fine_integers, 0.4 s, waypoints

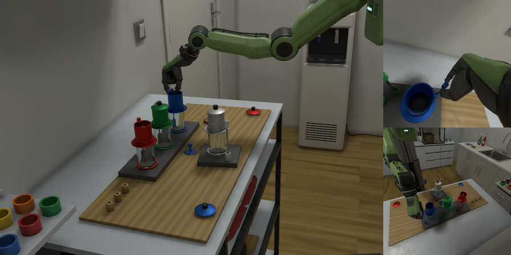R 708 -296 155, 8 19 -98, 79 -61 -5, 11, tips 15 28 125, 15 65 126, 6 44 70, -10 41 63. Base. Camera 602 1210 709, 3 -91 -42, -100 0 -6
70755,-29613,15472,-26926,-13052,-2429,1107,1467,2816,12477,1542,6450,12555,625,4395,7049,-989,4072,6265,0,0,0

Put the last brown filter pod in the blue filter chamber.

70759,-29630,16262,-27007,-13139,-2476,1435,1471,2587,12419,1468,6748,12506,629,4323,7423,-989,4046,6530,-20,0,-5
